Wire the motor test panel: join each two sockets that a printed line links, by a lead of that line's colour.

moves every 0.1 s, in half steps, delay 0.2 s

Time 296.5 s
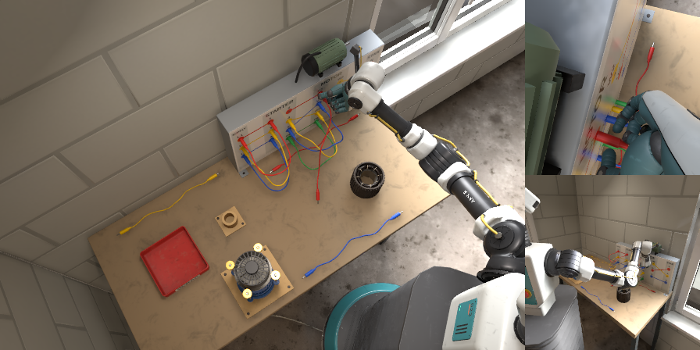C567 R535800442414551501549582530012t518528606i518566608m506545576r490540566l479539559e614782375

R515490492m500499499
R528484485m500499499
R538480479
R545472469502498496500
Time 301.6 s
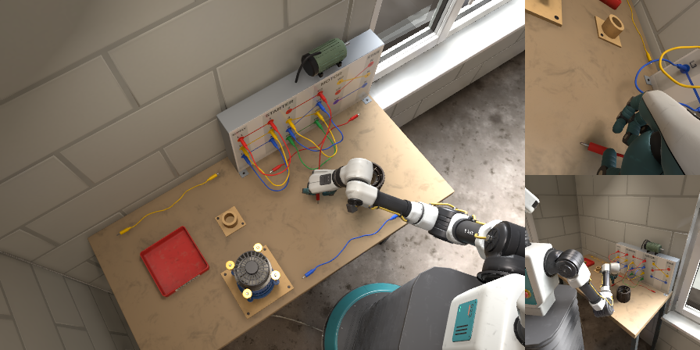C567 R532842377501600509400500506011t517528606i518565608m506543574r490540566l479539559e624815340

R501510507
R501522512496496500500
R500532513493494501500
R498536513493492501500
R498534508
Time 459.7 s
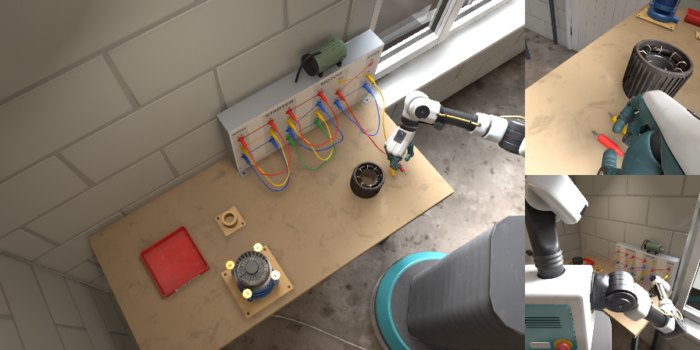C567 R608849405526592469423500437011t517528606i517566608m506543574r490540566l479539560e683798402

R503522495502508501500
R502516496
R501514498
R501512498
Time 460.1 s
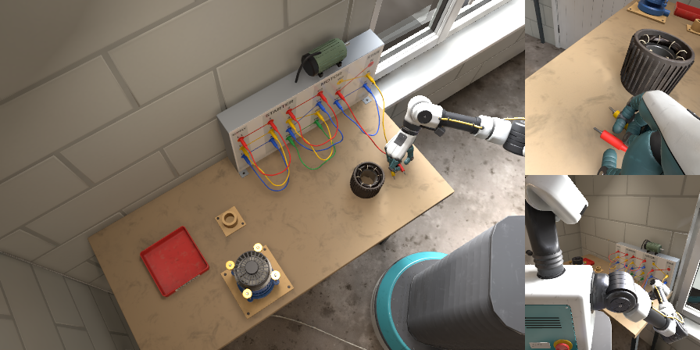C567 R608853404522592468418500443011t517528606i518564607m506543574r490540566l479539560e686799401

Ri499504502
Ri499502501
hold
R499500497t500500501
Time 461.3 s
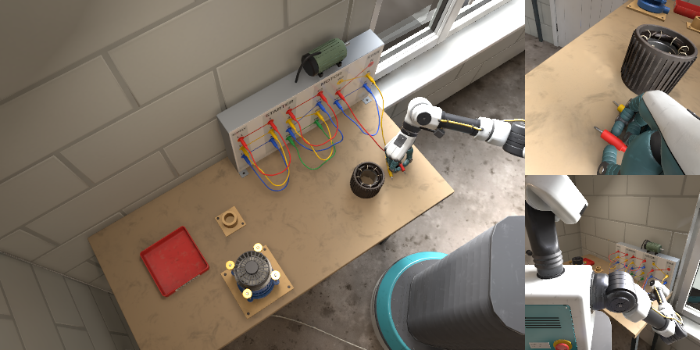C567 R608855404522592468418500443004t518533607i518560608m506543574r490540566l479539560e686799400

Rt500503498i501496498m500500499r500500499l500501499
Rt501507496i502493496m500500497r500500497l501500497
Rt501510495i502490494l501500497
R501498498t501511495i502489494m500500497r500500497l501500497
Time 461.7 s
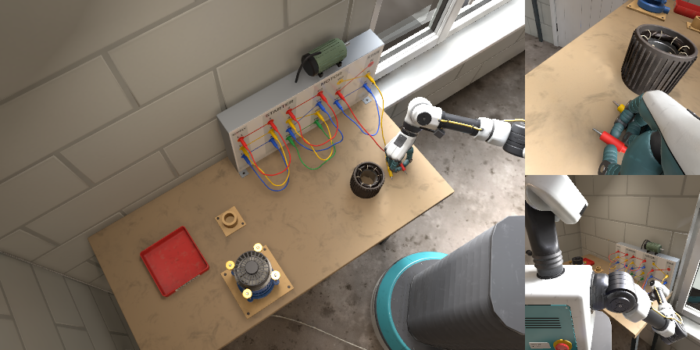C567 R608855404522592468418500443002t518533606i518558608m507543574r490540566l479539559e686799400

R501490498m500500497r500500497l501500497
R501482498t500509497i499491496m500500497
R499476497t502508497i495493497m500500497r500500497l500500498
R499474497t502504498i496497498m500500497l500500498
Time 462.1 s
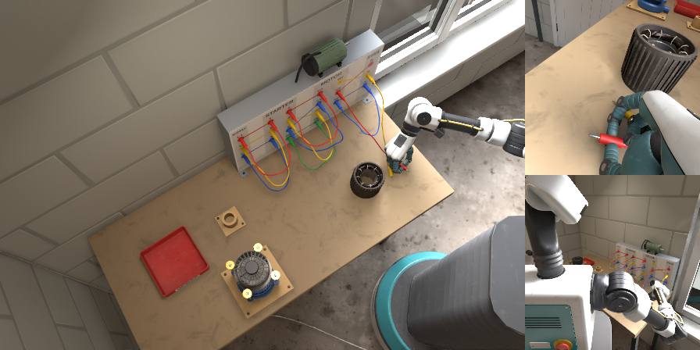C567 R608855404522592468418500443000t517535605i525555607m507543570r490540562l479539556e686799400

R499474497m500500497r500501497l500501498
R501478498m500500497l500501498
R501486498i500495498m500500497r500501498
hold
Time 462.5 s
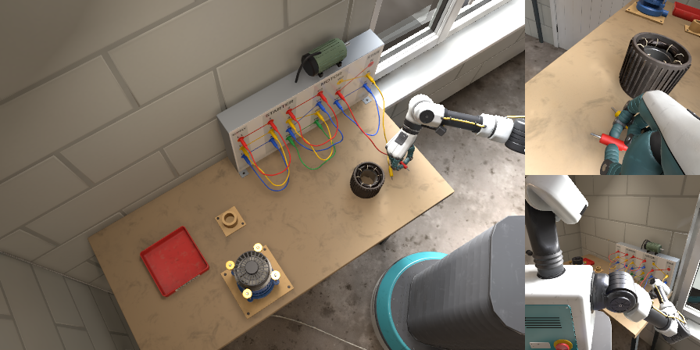C567 R608851404522592468418500443000t517535606i519556608m507543566r490540559l479539553e687797402

Rm500501499r500501499l500501499
hold
hold
R498494499500504500500i501495497r500501499l500501500
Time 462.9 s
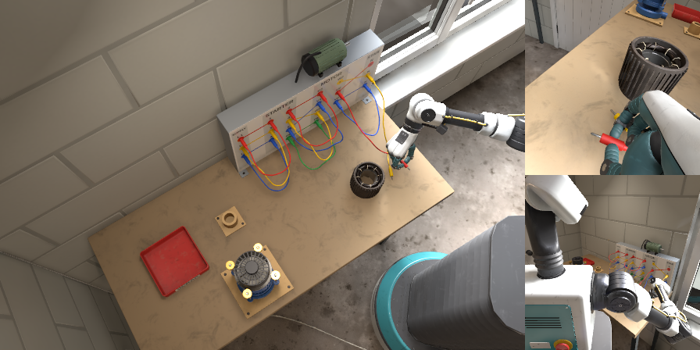C567 R608849404522592468418500443000t517535606i519556608m507544563r490541557l478540552e688796403

R497490501500508496500
R493482505502518492500
R490472511503530486500
R486464515503540481500
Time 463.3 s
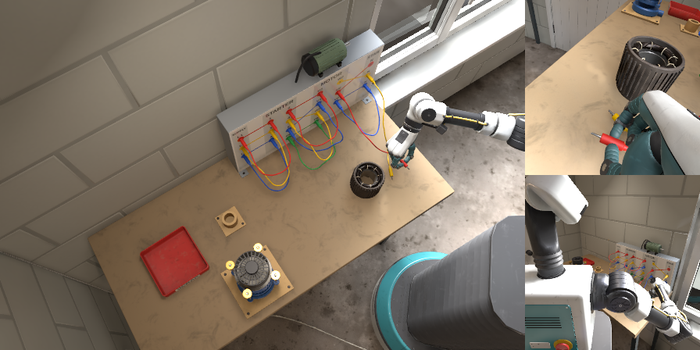C567 R608848405523592467415502447000t517535606i519556608m507544563r490542556l478542551e688796403

R485460517502548479500
R482458518502550479500
R482456518503552477500
R481456520503552477500
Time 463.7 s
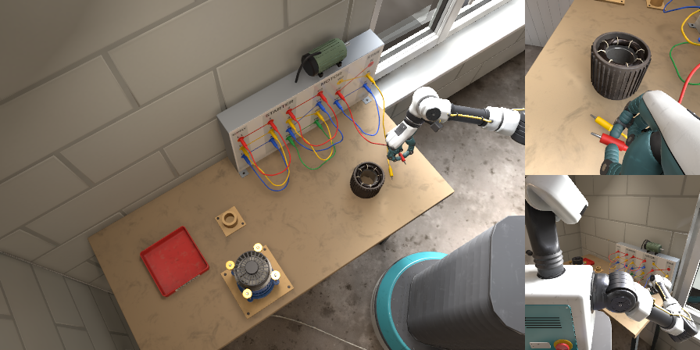C567 R605841408524589462405515473000t517535606i519556608m507544563r490542556l478542551e690792406

R482456518501552476500
R482456518501552476500i501494497r499501500
R484456519503554477500
R486458520501554480500
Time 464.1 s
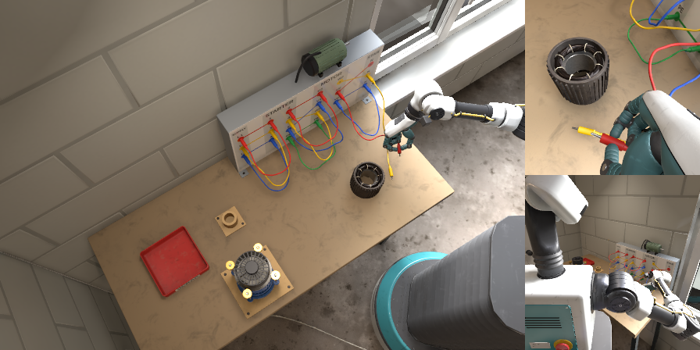C567 R601833412523586454405531509000t517535606i519556608m507544563r490542556l478542551e690789409

R487460522501554485500t501506497i502493496
R490462524499554488500t500505498i501494497m500501499
R492462525500556491500t501504498i501495497
R494462526500558491500t501504498
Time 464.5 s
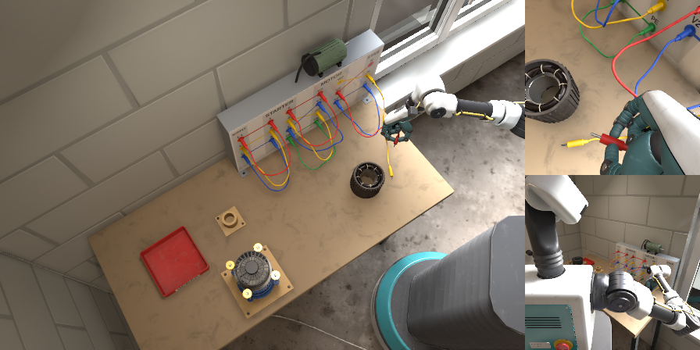C567 R598825416515583447420542543000t517535606i519556608m507544563r489543556l478542551e688788410

R493462523501558494500
R493462523501558494500
R493464523501558494500
R492464525499558493500
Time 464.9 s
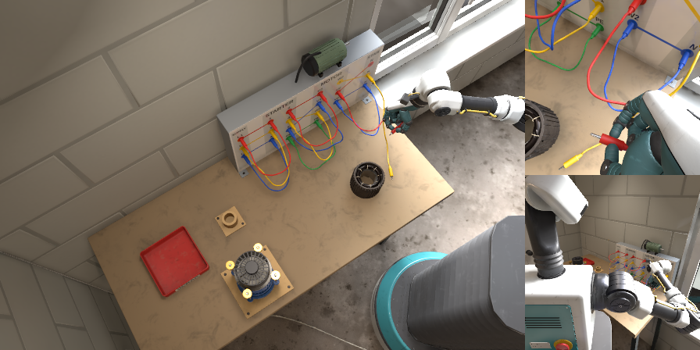C567 R596818422497583445446545571001t517535606i519556608m507545562r489543556l478542551e689784412

R492464525498558495500
R493466528497556496500
R492470529496556500500
R494474530494556504500
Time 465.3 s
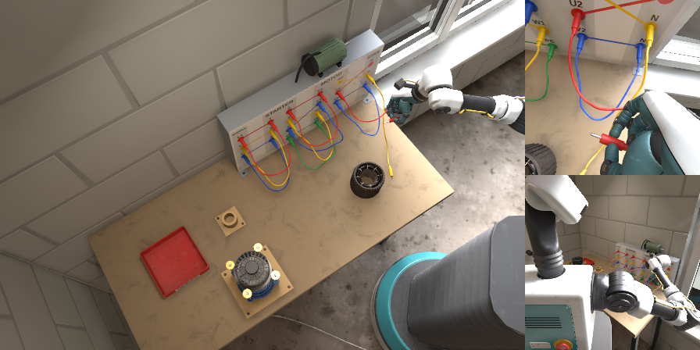C567 R593811428478583449481548586001t517535606i519556608m507545562r489543556l478542551e686784412

R496478534493556510500
R497478537492554512500
R495480536489554512500
R495480536488554514500
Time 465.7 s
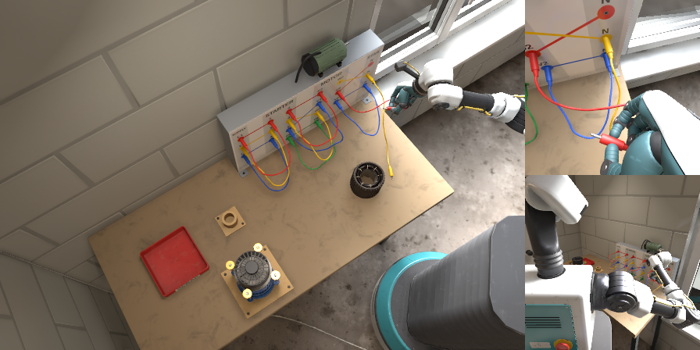C567 R591806435456580458513552585001t517535606i519556608m507545562r489543556l478542551e683783413

R495482538490554515500
R495482538491554513500
R493482537490554515500
R493482537490554515500
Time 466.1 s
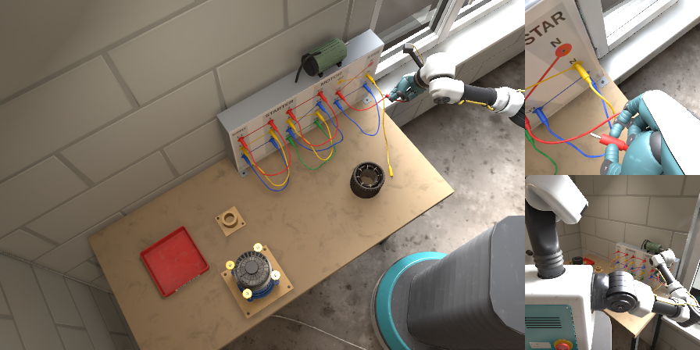C567 R590803444436572473537560570001t517535606i519556608m507545562r489543556l478542551e685780415

R492484538491550513500
R489488539492542512500
R484494541493532510500
R479498541496520507500
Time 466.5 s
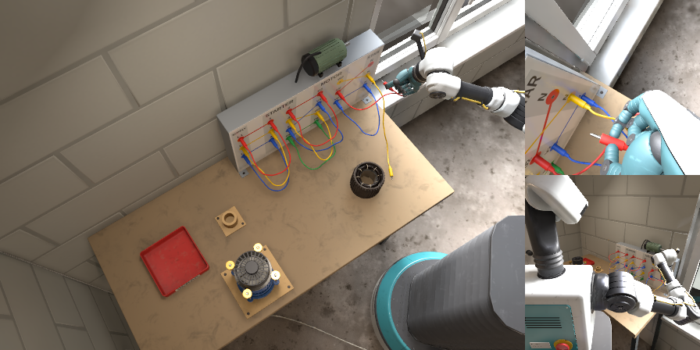C567 R588799453423563494553569549001t517535606i519556608m507545562r489543556l478542551e682781414

R478504540
R482504531499502502500
R488502519
R494500508t500504498
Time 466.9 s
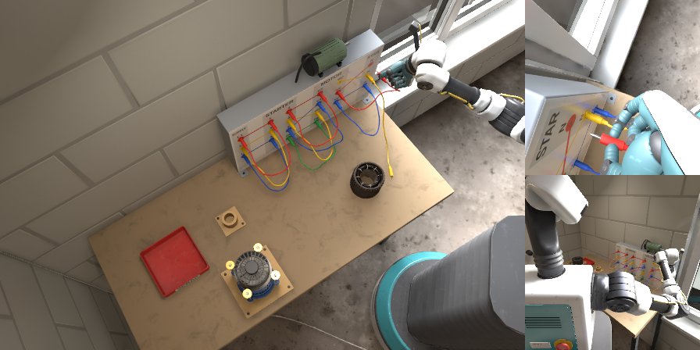C567 R583800462420560502555573540001t517535606i519556608m507545562r489543556l478542551e672784411

hold
Rt502505498i501494497
Rt502505498
hold
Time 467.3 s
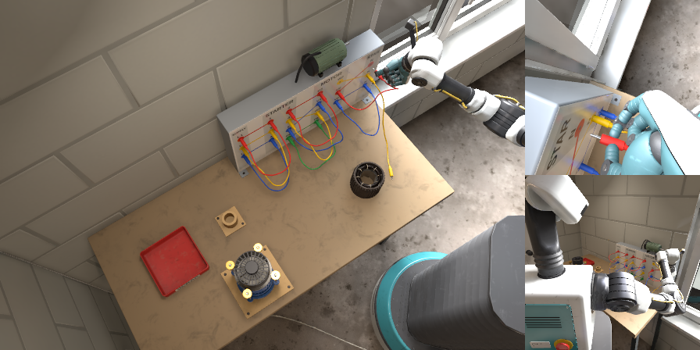C567 R582801464420560502555573540001t516535606i519556608m507545562r489543556l478542551e668785410

hold
hold
hold
R504494497
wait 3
